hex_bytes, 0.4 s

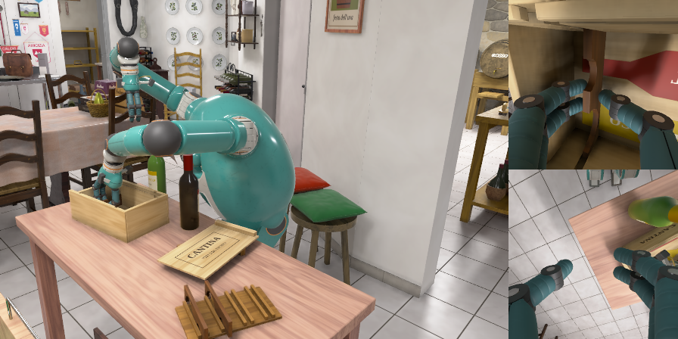R -426 312 1466, 0 100 0, 44 0 -90, 45, tips 0 -32 146, 12 30 147, -12 30 147. L -479 564 1261, -32 92 22, 75 39 -53, 12, tips 0 15 145, 12 -14 147, -12 -15 146. Base. Camera 1441, 1 33 95, 100 -3 0

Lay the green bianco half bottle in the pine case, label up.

85C92D8008008006F3A4C8008008008008008008008008008017A76BF800800800E5D800800800800800800800800800800800800
